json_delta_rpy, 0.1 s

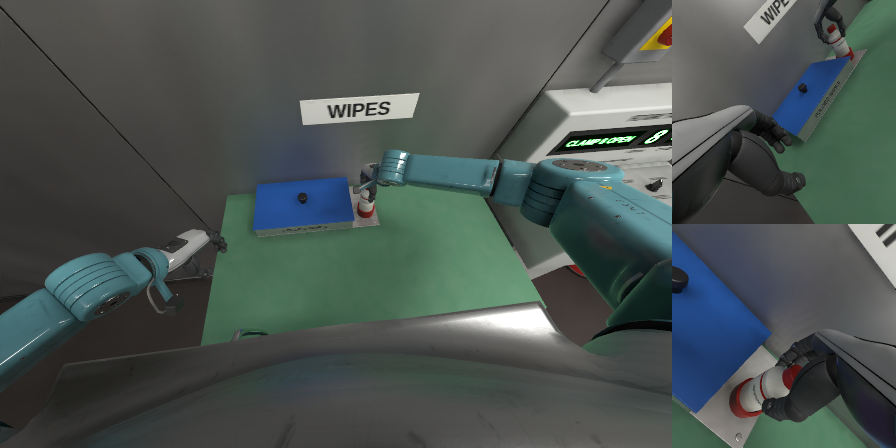R 544 -168 109, -2 -2 -100, 100 4 -2, 40, tips 15 17 124, 24 72 125, 6 72 125. L 332 250 179, 9 -3 -100, -93 35 -9, 40, tips 15 -19 124, 24 -75 125, 7 -75 125. Base. Head -7 58. Camera 94 -8 668, 52 -6 -85, -12 -99 0

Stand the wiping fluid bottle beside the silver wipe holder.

{"right": {"position": {"x": -0.1, "y": 0.0, "z": -2.4}, "grip": 0.27}}
